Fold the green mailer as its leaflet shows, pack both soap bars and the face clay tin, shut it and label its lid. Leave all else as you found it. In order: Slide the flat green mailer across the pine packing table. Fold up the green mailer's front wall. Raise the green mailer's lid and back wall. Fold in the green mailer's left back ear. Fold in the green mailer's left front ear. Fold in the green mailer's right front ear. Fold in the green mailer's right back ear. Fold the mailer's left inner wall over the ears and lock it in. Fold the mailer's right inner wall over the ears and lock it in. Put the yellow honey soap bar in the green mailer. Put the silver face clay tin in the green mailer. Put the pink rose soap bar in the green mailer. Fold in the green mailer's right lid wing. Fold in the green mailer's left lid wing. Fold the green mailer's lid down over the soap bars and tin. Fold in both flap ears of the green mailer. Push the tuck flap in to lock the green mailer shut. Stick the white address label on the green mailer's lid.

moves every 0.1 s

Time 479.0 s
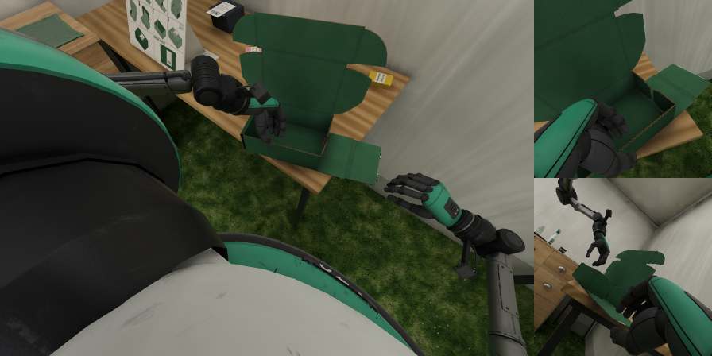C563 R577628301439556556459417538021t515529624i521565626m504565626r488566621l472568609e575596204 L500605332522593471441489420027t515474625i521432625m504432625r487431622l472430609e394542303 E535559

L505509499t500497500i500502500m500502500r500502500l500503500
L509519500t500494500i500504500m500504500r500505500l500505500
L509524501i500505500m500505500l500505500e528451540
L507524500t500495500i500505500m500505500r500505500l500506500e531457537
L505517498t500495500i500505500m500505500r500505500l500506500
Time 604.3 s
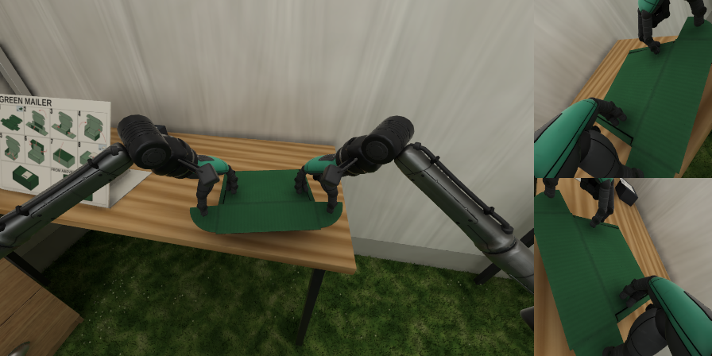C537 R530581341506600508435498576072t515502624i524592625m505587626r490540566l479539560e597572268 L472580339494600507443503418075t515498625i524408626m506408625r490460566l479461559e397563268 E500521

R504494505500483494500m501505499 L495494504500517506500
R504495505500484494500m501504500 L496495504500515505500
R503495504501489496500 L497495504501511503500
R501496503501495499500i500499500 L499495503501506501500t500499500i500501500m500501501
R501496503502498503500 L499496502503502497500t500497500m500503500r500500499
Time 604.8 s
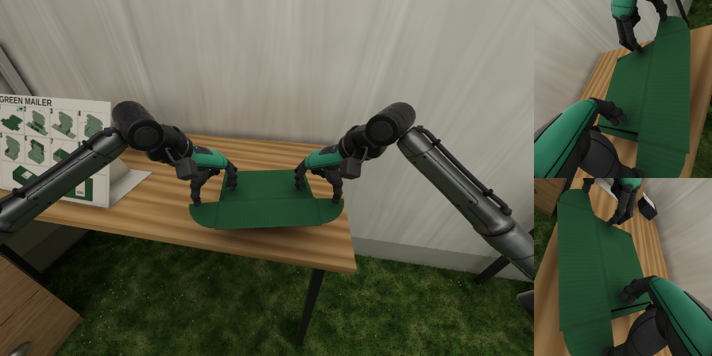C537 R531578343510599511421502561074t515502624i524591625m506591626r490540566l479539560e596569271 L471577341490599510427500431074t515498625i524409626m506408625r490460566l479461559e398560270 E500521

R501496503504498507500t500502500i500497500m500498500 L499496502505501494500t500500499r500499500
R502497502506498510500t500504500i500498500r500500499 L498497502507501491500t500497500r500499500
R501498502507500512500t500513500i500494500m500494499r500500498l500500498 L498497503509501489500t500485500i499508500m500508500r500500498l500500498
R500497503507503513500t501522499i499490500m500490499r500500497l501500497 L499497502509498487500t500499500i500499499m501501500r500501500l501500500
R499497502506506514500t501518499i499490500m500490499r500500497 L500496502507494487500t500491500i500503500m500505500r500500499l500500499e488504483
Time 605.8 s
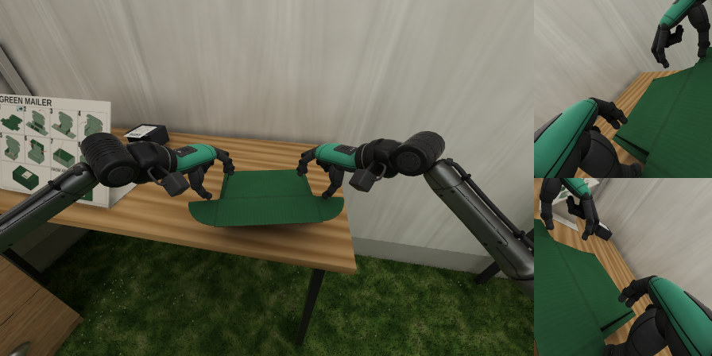C537 R529574347478593529441463572065t515504624i524584625m506584625r490540566l479539559e601578260 L473572344520592533449538423061t515491624i524415626m506415625r490460566l478461559e390566258 E500521

R497497501500507503500t500502500i500499500m500499500 L502498501500493497500t500499500i500502500m500502500
R498499500500506503500t501509500i500497500m500497500r500500499 L502499500500494497500t500495500
R498500500501506504500t501521499i499491499m500491499r500500497l500500498 L502500500501494496500t500498500
R498501499501506504500t502531495i499485498m500486497 L503501499501494496500t500495500i500502500m500503500
R498501499501506504500t500497500i500503500m500502500r500500501l500500501 L503501499501494496500t500501500i500501500m500500501
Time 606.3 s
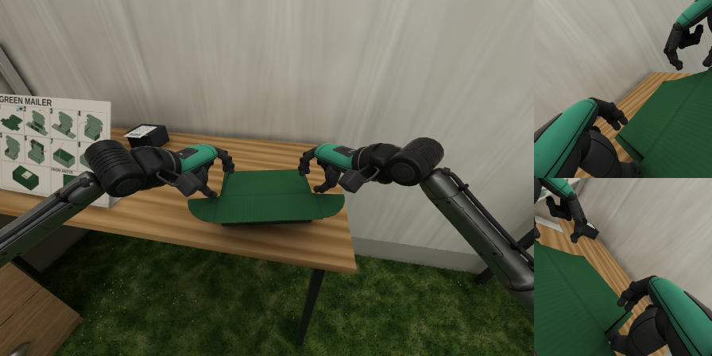C537 R527573347476591533452459578030t516528622i523573624m506573623r490540564l479539558e600581258 L474572345522591536461542418054t515487624i523417626m506418625r490460566l478461559e391568258 E500521

R498501499t499486502 L502500499501496498500m500499500
R499500500500502501500t499483502m500509502 Lt500503500
Rt500491500 L500500500
hold
R500500499500499499500t500496500m500501500 L499500500499501501500t500503500i500497500m500498500
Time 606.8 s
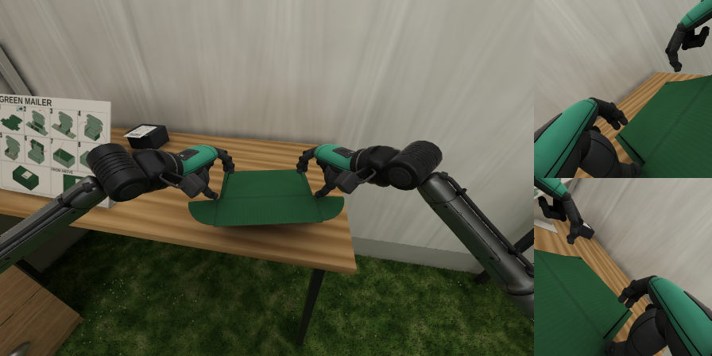C537 R527573347475591533455459579058t515510624i524583625m506583625r490540566l478539560e599582258 L474572345522590537464543417057t515490624i523417626m506417625r490460566l478461559e392569257 E500521

R502500498498496495500t500490500i500506500m500507500 L498500499497504505500t500508500i500491500m500492500
R504500498495492490500t500485499i500510500m500510500 L497501498494507509500t500510500i500490500m500490500
R504499498494490487500t500486499 L497501497493510512500
R503500498494489486500t500491499 L497501497492511513500
R503500498493489486500t500499500 L497500497491511513500
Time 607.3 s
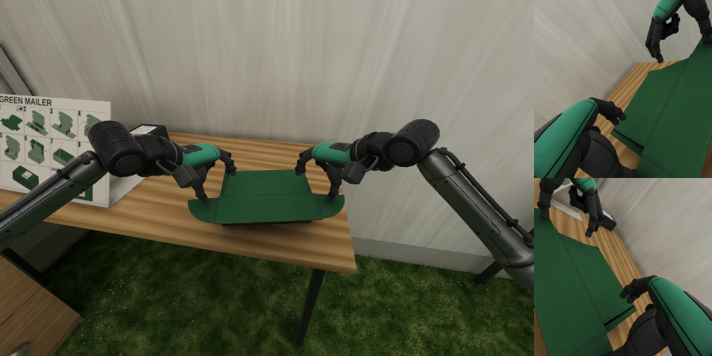C537 R529574346490597522437476574084t515493624i524593625m506593625r490540566l478539560e599576263 L472573343509597524445525420078t515500624i524407626m506407625r490460566l478461559e393565262 E500521

R503499497493488486500t500505501m500501500 L497500498491511514500
R502499498493488486500t500506501 L498501498492512514500
R502500498493489487500 L498502498492511513500
R501504497495492490500t500503500 L499505498494508510500
R501508497497495494500 L500508497496505506500
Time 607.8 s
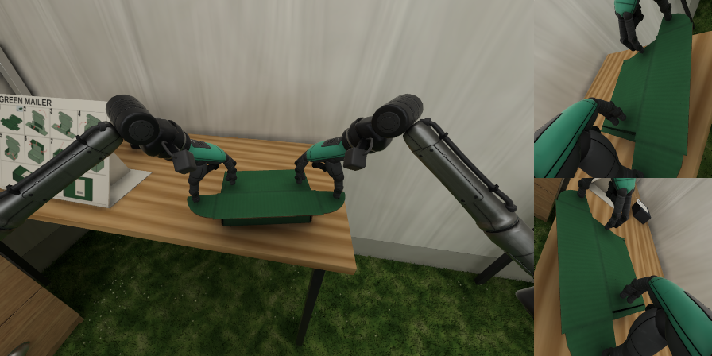C537 R531575344508599511421499562078t515500624i524593625m506594625r490540566l478539560e596568271 L470575342491599511428501430078t515500624i524407626m506406625r490460566l478461559e398560270 E500521

R500512496 L500513496
R500515496501499501500 L500515496501501499500
R501518496503499504500 L499517496503501496500
R502517497504499507500m500499500 L499516497505501494500t500499500i500499500
R502516498506498509500i500499500 L498515498507502492500i500500499m500501500
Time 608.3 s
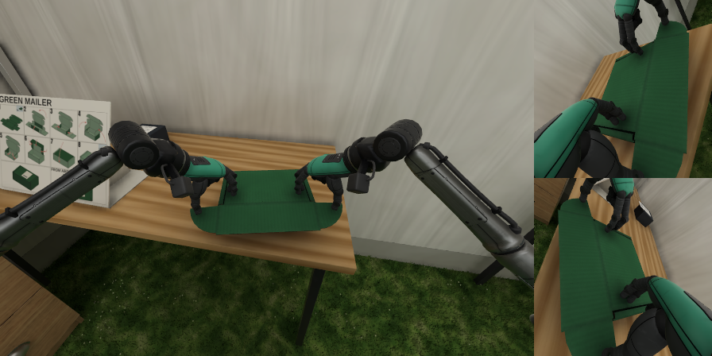C537 R531583343502599516420492560078t515501624i523594625m506593625r490540566l478539560e599573266 L471583340496599515427508432078t515500624i524407626m506407625r490460566l478461559e395563265 E500521

R502513499507496511500t500502500i500497500m500498500 L498513499509503490500t500498500i500502500m500502500
R502511500508495513500t500505501m500498500 L497510500510504488500t500496500i500501500
R501510500509495514500t500510501i500494501m500496500r500501498l500500498 L497508500511504487500t500490501i500504501m500505500r500500498l501500498e483503474
R501510501509497514500t500513500i500493501m500495500r500500497l501500497e510512476 L499508501511503486500t500488501i500505501m500506500r500500497
R499510501508498514500t500513500i500492501m500494500r500500497 L500508501510502486500t500487500i500506500m500506500r500500497l501500497
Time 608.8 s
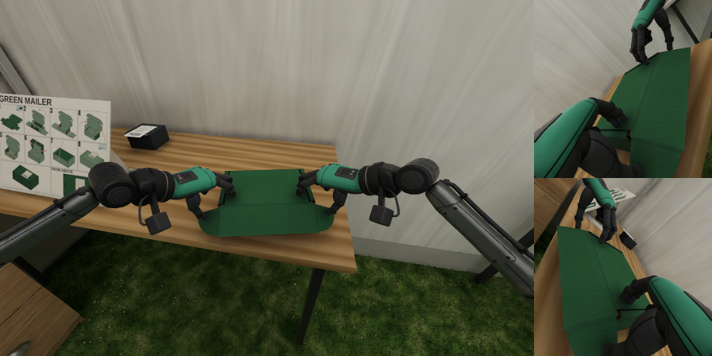C537 R531587343477592531422463551066t515509625i523590626m506590625r490540564l479539557e604579254 L470587341520592533428536441065t515492625i523410626m506412625r490460564l479461557e387566253 E500521

R499509501507500513500t501520498i500488500m500490499r500500497l501501497 L500507501509501487500t501483499i500509500m500508499r500500497
R498509500506501513500t501514499m500491499r500500497 L501507501508499487500t501487499r500500497l500500498
R498509500505501512500t501505500i500494500m500495500r500500497l500501498 L502507501507498488500t501496500i500504500m500503500r500500497l500500498
R498509500504501510500t501496500i501498500m500499500r500500497l500500498 L502507501505498490500t500503500i500501500m500499501r500500497l500499498
R498507500502501505500t501500500i501493500m500494500l500500498 L501505501503499495500t500499499i500505499m500505500l500499498
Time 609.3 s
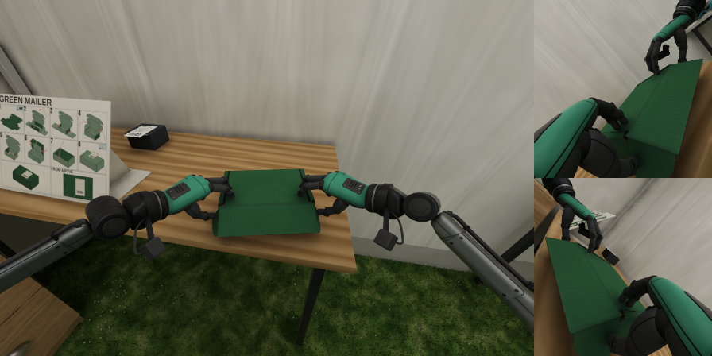C537 R530588344459582540433443547051t514519624i523585626m506585625r490540560l479540554e605586244 L472588341536582544438556446051t515482625i523416626m506417625r490460560l479460554e384569244 E500521

Rt501499500m500495500r500501498l500501498 Lt500499499m500505500r500499499
R498505501t501499500i500494500r500502500l500501500 Lt501500500i500504500r499498500
Rt501498500i500496500m500497500r500501501l500500501 L500503501499500500500t501501500i500502500m500503500r499499501l500500501
Rr500500503l501499502 Li500501500r500500502l500500502
Rt501498500l501499503 Lt501501500r500501503l500501503
Rt501498500m500498500l500500502 Lm500502500r500500502l500500502
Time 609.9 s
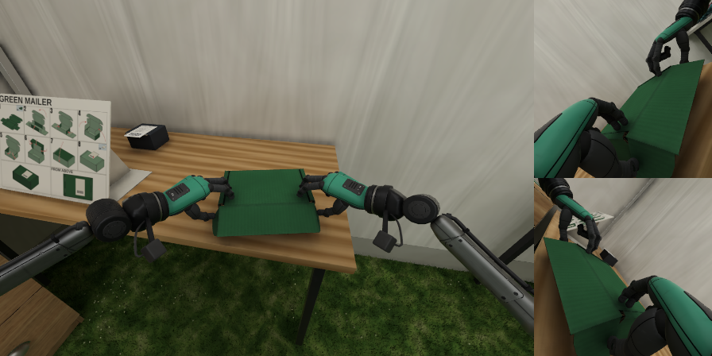C537 R530588344458581542434441547053t514516624i523584626m506583625r490541561l479540555e604586244 L472588341538581545439558446051t515484624i524418625m506418625r490459561l478460555e384569244 E500521

R499505501499500501500t501496501i500499500m500500501r500500502l500500502 L500504502500500499500t500504500i500499500m500499500r500500502l501500502
R499506503499500502500t501491501i500504500m500504501r500500502l500500502 L500504503500500498500t500509500i500495500m500495500r500500502
R498505504500499502500t501489500i500507499m500507500r500500502 L500504504500500498500t500511500i500492500m500492500r500500502l500500502
R498504504500499502500t501491500i500506500m500506500r500500502l500500502 L501503505500500497500t501510500i500493500m500493500r500500502
R498503504500500502500t501493499i500505500m500504500r500500502 L501501504500500497500t501507500i500495500r500500502l500500502
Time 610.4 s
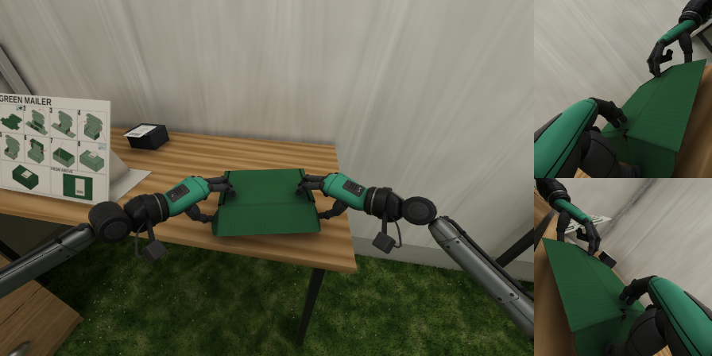C537 R529589345455579542436439546070t514505625i524590625m506590625r490541564l478540558e603587243 L472589342541579546441561447069t514495624i524411625m506411625r490459564l478460558e384569243 E500521

R499501503500500502500m500501500 L500500503501499497500t501505500i500498500
R499500502500500502500r500499501 Lr500501501l501501501
R500500501i500499500r500499501l501499501 Li500501500
hold
Rt501501501 Lt501500501
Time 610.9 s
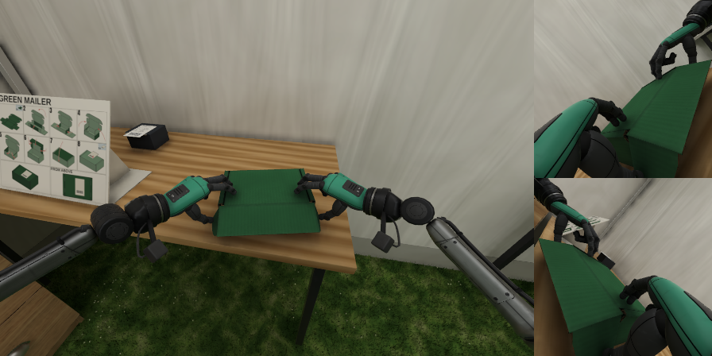C537 R529589345453578542438437547075t515501624i524591625m506591625r490540566l479539559e602588243 L472589343542578547443563447075t515500624i524409625m506409625r490460566l479461559e384570243 E500521

R499499500i500499500 L501499500t501499501
R499496499500500499500 L501495499500501501500t501498501
R498491499500500498500t501502500 L502491499499501502500
R498488498500500498500 L503488498499500502500t501497500
R498487498499501498500t501503500 L503487498499500502500t501497500
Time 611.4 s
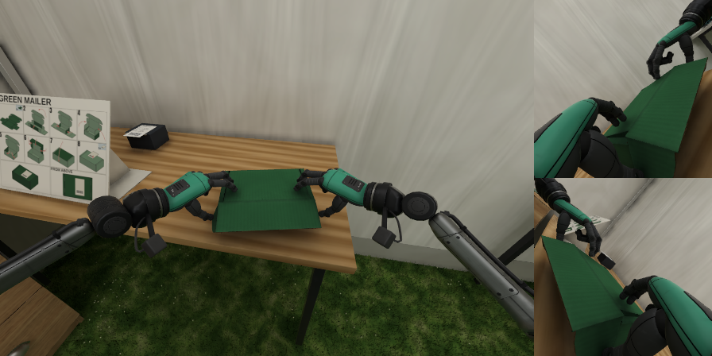C537 R529586345455579542436439547075t515501624i524591625m506591625r490540566l479539560e603587244 L473586342540579546441561446074t515499625i524410625m506409625r490460566l479461559e384569244 E500521

R498487498499500497500t500503500 L503487498499500502500t501497500
R497486499499500497500t500503500 L503486499499500503500t501497500
R497487500499500497500 L503486500499500503500
R497486500500500497500t500503500 L503486500499500503500t500497500
R497486500500500497500 L503487500499500503500
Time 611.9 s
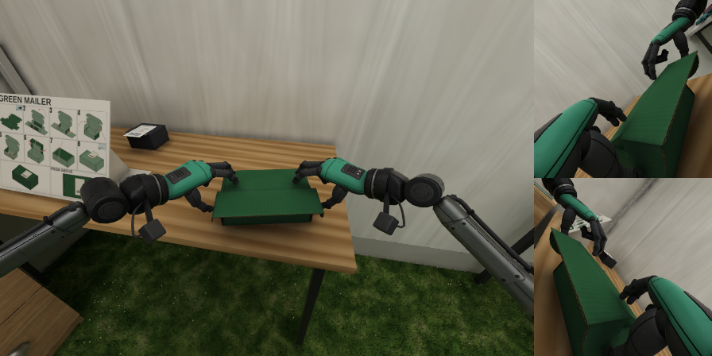C537 R527579344460582541433444548073t515503624i524591625m506591625r490540566l479539560e604583248 L474579342536582544438556445073t515497624i524410625m506409625r490460566l479461559e385568247 E500521

R497486501499500498500 L503487501
R498487502499500498500 L502487502499500502500
R498487502500500498500t500502501 L502486503499500502500
R497486502 L502486503
R498487502500500499500 L502488502500500501500
